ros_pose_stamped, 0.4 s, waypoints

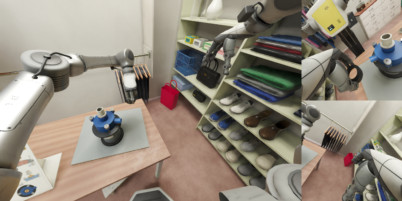R 499 -324 527, 0 0 -100, 100 0 0, 104, tips 9 -10 133, 25 112 135, 7 113 135, -11 113 131. L 613 49 291, 1 0 -100, 99 14 1, 52, tips 13 -17 134, 26 -84 136, 7 -85 135, -11 -47 61. Base. Camera 139 -13 699, 73 -10 -68, -13 -99 0
right_pose: {position: {x: 0.4991, y: -0.3241, z: 0.5270}, orientation: {x: -0.707, y: -0.707, z: 0.000, w: 0.002}}
right_gripper: {position: 0.1037}
right_thumb: {thumb_x: 0.0088, thumb_y: -0.0100, thumb_z: 0.1331}
right_index: {index_x: 0.0249, index_y: 0.1122, index_z: 0.1349}
right_middle: {middle_x: 0.0065, middle_y: 0.1127, middle_z: 0.1353}
right_ring: {ring_x: -0.0114, ring_y: 0.1131, ring_z: 0.1313}
left_pose: {position: {x: 0.6132, y: 0.0489, z: 0.2907}, orientation: {x: 0.657, y: 0.754, z: 0.003, w: 0.001}}
left_gripper: {position: 0.0517}
left_thumb: {thumb_x: 0.0131, thumb_y: -0.0167, thumb_z: 0.1337}
left_index: {index_x: 0.0255, index_y: -0.0843, index_z: 0.1356}
left_middle: {middle_x: 0.0067, middle_y: -0.0849, middle_z: 0.1354}
left_ring: {ring_x: -0.0109, ring_y: -0.0467, ring_z: 0.0605}
base: {forward: 0.0000, left: 0.0000, turn_left: 0.000}

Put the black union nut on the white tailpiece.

right_pose: {position: {x: 0.4991, y: -0.3243, z: 0.5270}, orientation: {x: -0.707, y: -0.707, z: 0.000, w: 0.002}}
left_pose: {position: {x: 0.6016, y: 0.0744, z: 0.3243}, orientation: {x: 0.468, y: 0.884, z: 0.002, w: 0.000}}
left_gripper: {position: 0.0369}
left_thumb: {thumb_x: 0.0120, thumb_y: -0.0357, thumb_z: 0.1301}
left_index: {index_x: 0.0246, index_y: -0.0747, index_z: 0.1345}
left_middle: {middle_x: 0.0065, middle_y: -0.0755, middle_z: 0.1333}
left_ring: {ring_x: -0.0109, ring_y: -0.0467, ring_z: 0.0606}
base: {forward: 0.0000, left: -0.0001, turn_left: 0.000}
